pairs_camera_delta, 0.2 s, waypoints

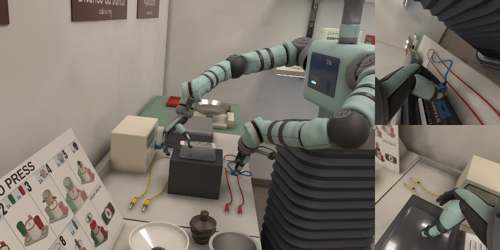R -30 80 1154, 27 94 -22, -93 32 20, 70, tips 12 -2 104, 18 81 105, 3 81 105. L 168 158 1173, -36 89 27, -9 25 -96, 5, tips 15 -27 105, 13 -52 105, 6 -38 53. Base. Camera 574, 8 -95 -31

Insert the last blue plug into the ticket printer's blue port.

R: position x=-2 y=+8 z=+3 rotation rx=-0.1 ry=+0.1 rz=+0.3 grip=-1 thumb thumb_x=+0 thumb_y=+0 thumb_z=+1 index index_x=+0 index_y=+0 index_z=+1 middle middle_x=+0 middle_y=+0 middle_z=+0 | L: position x=+0 y=+2 z=+1 rotation rx=-0.8 ry=+1.9 rz=+0.2 grip=-5 thumb thumb_x=+0 thumb_y=-11 thumb_z=-3 index index_x=+1 index_y=+10 index_z=-3 middle middle_x=+0 middle_y=+0 middle_z=+1 | base forward=+0 left=+0 turn_left=+0.0
